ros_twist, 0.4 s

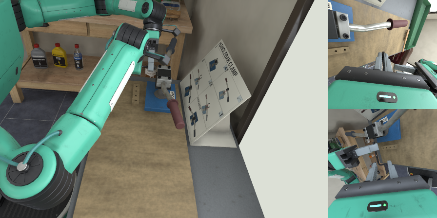R 579 14 273, 7 66 -75, -7 -74 -67, 31. L 629 64 239, 2 -65 -76, -6 -75 65, 5. Base. Camera 588 -690 699, 11 75 -65, 99 -4 13

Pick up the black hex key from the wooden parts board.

right_twist: {linear: {x: 0.081, y: -0.065, z: -0.015}, angular: {x: -0.34, y: 0.08, z: -0.57}}
right_gripper: {position: 0.039}
left_twist: {linear: {x: 0.081, y: 0.040, z: -0.012}, angular: {x: 0.43, y: -0.05, z: -0.50}}
left_gripper: {position: 0.000}
cmd_vel: {linear: {x: 0.000, y: 0.000}, angular: {z: 0.000}}
